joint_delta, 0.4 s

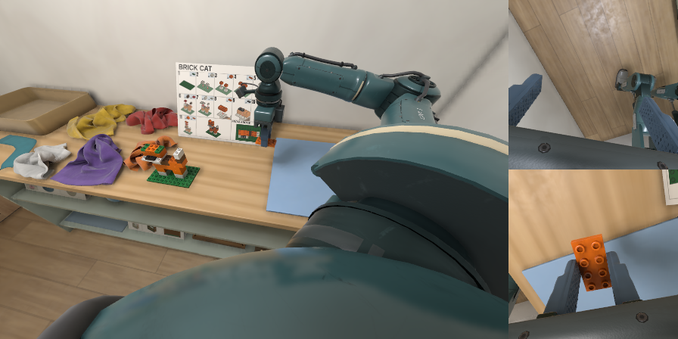R joints 78 80 -70 113 91 -99 3, 382 -391 140, 0 -1 -100, 49 -87 1, 31. L joints 19 103 -6 108 106 -99 16, 336 469 225, 0 0 -100, 0 -100 0, 110. Torso joints 356. Base. Head -44 46. Camera 87 -56 464, 50 -48 -72, -69 -72 0

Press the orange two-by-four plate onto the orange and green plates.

R551308479402481459573469 L499500502499501499500500 B500500500 E501500
